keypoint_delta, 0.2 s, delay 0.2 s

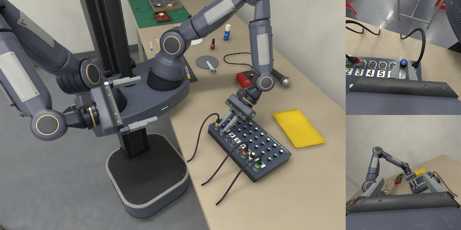R -81 393 426, 90 7 44, 37 41 -83, 110. L 192 684 579, -60 72 -35, -51 0 86, 17. Base. Camera 768, -1 73 69, 100 2 0

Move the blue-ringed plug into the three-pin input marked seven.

R500500500 L500499500493499513508500488 B500500500
